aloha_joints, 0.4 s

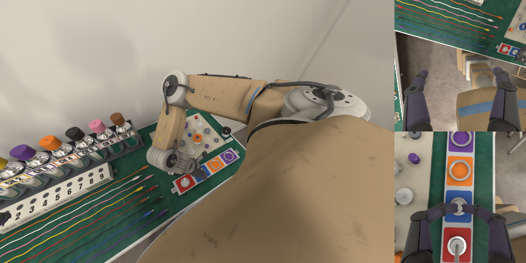R joints 82 3 -136 106 -71 -6 32, 218 -274 45, -14 -45 -88, -95 30 0, 3, tips 0 -11 129, 0 9 130. L joints 141 25 -98 115 -84 47 -91, 294 184 448, 0 0 -100, 0 -100 0, 126, tips 0 75 146, 0 -74 147. Torso joints 558. Base. Head -49 51. Camera 68 -58 666, 41 -48 -77, -76 -65 0
[2.467, 0.441, -1.707, 2.005, -1.459, 0.827, -1.586, 1.00, 0.000, 0.075, 0.146, 0.000, -0.074, 0.147, 1.434, 0.046, -2.381, 1.851, -1.240, -0.105, 0.564, 0.02, 0.000, -0.011, 0.129, 0.000, 0.009, 0.130, 0.558, 0.000, 0.000, 0.000, -0.861, 0.883]

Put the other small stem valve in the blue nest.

[2.467, 0.441, -1.707, 2.004, -1.459, 0.827, -1.586, 1.00, 0.000, 0.075, 0.146, 0.000, -0.074, 0.147, 1.438, 0.049, -2.380, 1.855, -1.241, -0.104, 0.563, 0.06, 0.000, -0.014, 0.129, 0.000, 0.012, 0.130, 0.558, 0.000, 0.000, 0.000, -0.860, 0.882]
